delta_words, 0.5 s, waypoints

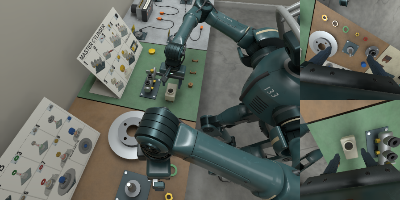R 65 690 547, 0 100 1, -96 0 26, 65. L -5 483 123, 0 100 0, -2 0 -100, 110. Base. Camera 1593, -5 83 55, 100 6 0

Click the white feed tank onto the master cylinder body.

R down 55 near 1 tipnear 1 L right 0 B500500500
